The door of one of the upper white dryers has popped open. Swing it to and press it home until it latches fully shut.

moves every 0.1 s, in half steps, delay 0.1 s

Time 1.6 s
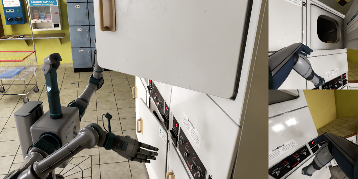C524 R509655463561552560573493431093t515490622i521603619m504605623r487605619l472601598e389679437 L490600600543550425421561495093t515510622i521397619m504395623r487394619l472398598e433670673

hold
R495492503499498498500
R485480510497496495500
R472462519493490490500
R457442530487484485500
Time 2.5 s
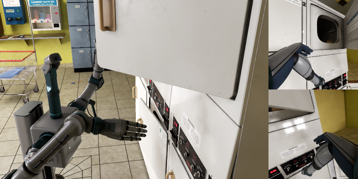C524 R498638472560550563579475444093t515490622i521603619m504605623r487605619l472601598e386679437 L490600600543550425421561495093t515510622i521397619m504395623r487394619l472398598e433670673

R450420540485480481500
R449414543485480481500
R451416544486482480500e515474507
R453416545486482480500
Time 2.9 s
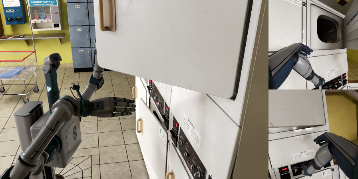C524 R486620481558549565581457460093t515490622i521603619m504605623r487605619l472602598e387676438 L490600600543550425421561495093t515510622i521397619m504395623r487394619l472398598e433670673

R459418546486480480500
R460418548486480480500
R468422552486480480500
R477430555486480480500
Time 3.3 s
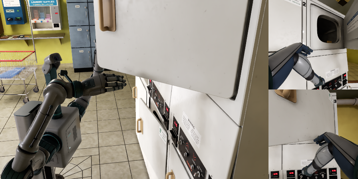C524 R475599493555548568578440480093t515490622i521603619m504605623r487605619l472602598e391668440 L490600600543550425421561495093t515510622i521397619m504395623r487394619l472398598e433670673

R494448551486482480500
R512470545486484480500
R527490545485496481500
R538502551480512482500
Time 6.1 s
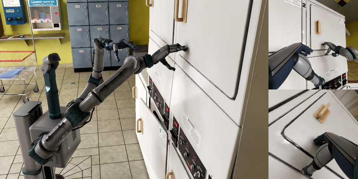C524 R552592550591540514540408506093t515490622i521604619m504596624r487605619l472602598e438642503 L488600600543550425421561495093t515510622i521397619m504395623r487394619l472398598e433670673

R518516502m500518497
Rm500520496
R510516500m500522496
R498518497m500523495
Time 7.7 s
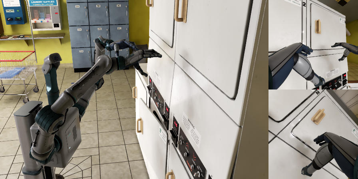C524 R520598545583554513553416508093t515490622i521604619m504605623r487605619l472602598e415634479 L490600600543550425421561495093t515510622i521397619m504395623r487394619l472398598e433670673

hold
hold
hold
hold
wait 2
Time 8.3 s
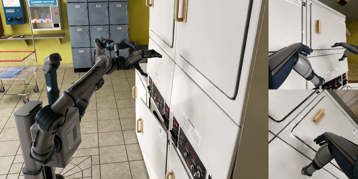C524 R520598545583554513553416508093t515490622i521604619m504605623r487605619l472602598e414634479 L490600600543550425421561495093t515510622i521397619m504395623r487394619l472398598e433670673

hold
hold
hold
hold
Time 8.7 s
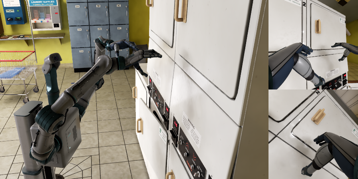C524 R520598545583554513553416508093t515490622i521604619m504605623r487605619l472602598e414634479 L490600600543550425421561495093t515510622i521397619m504395623r487394619l472398598e433670673

hold
hold
hold
hold
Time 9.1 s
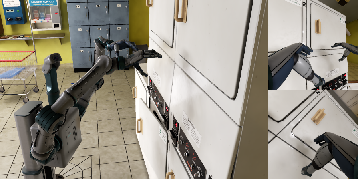C524 R520598545583554513553416508093t515490622i521604619m504605623r487605619l472602598e414634479 L490600600543550425421561495093t515510622i521397619m504395623r487394619l472398598e433670673

done
